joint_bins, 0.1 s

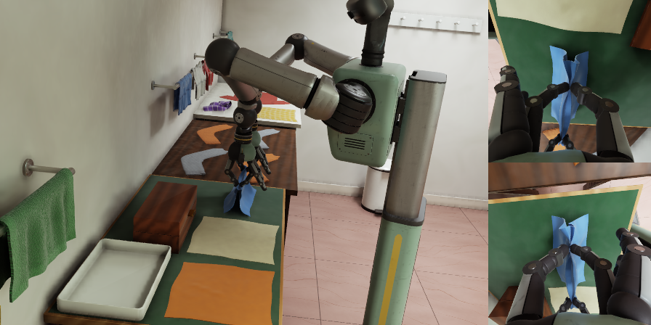R joints 107 29 -120 114 -64 5 -23, 464 -132 101, 0 1 -100, -96 -27 -1, 0, tips 0 -9 146, 23 77 145, 0 8 148, -23 88 141. L joints 109 11 -119 114 -59 7 26, 425 26 101, 0 0 -100, 96 28 0, 0, tips 0 10 144, 23 -87 141, 0 -7 145, -23 -78 145. Torso joints 739. Base. Camera -126 1535 733, 32 -89 -33, -93 -36 8

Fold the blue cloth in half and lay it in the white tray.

129 128 128 128 127 129 128 0 128 128 128 128 128 128 128 128 128 128 128 128 129 128 128 128 128 129 128 0 128 128 128 128 128 128 128 128 128 128 128 128 128 128 128 128
